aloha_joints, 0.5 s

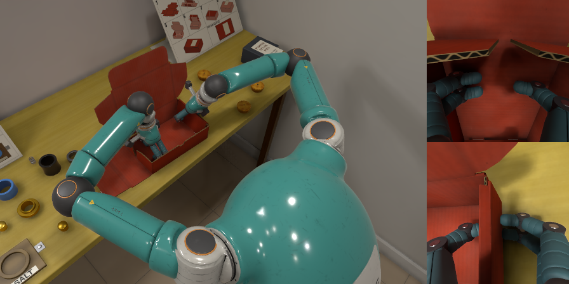R joints 105 69 -68 122 -114 77 -6, 545 -126 15, 49 13 -87, -1 -99 -15, 15, tips 0 -21 131, 12 11 131, -12 12 131. L joints 108 49 -63 99 -90 93 72, 506 50 2, 2 -8 -100, 100 -4 2, 42, tips 0 30 130, 12 -29 129, -12 -28 130. Torso joints 363. Base. Camera -80 407 883, 42 -47 -78, -70 -71 5
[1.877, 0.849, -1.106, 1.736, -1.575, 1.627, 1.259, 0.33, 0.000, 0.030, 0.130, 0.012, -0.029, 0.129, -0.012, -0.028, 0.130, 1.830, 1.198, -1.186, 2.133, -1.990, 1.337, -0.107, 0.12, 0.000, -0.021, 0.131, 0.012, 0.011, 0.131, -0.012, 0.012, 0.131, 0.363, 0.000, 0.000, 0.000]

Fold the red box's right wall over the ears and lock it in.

[1.844, 0.851, -1.125, 1.750, -1.619, 1.587, 1.261, 0.39, 0.000, 0.031, 0.130, 0.012, -0.036, 0.140, -0.012, -0.034, 0.134, 1.806, 1.244, -1.137, 2.085, -1.857, 1.261, -0.185, 0.01, 0.000, -0.001, 0.117, 0.012, -0.004, 0.122, -0.012, -0.004, 0.122, 0.363, 0.000, 0.000, 0.000]
